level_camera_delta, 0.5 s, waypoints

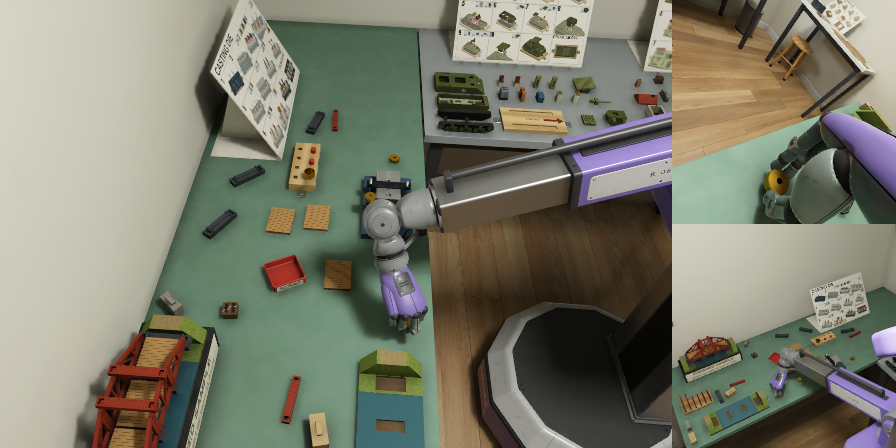R 162 948 579, 0 100 0, 44 0 -90, 19, tips 15 28 122, 24 61 123, 6 62 123, -8 30 73, -17 31 64. Base. Camera 975, 1 75 66, 100 -2 0

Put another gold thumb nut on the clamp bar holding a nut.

R505432562501493500485t500510497i499494499m500496498r500498493l501500495 B500500500
